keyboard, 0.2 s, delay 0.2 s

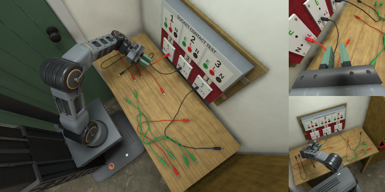R -28 622 428, 80 43 -42, -47 2 -88, 19. Base. Camera 1541, -7 93 36, 100 7 0

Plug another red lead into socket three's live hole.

> a22 f23 w15 i1 e12 j1
